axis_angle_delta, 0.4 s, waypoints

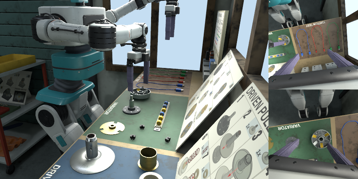R 378 -21 880, 0 -1 -100, 25 97 -1, 128. L 460 301 1081, 0 0 -100, 0 100 0, 128. Base. Camera 680 -951 1217, -31 89 -35, 94 33 0

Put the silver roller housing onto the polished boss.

right position: -0.3 4.3 -0.7; rotation: 0.01 -0.04 1.00 4.0
left rotation: -0.99 -0.02 -0.11 0.1
base: 0.0 0.0 0.0
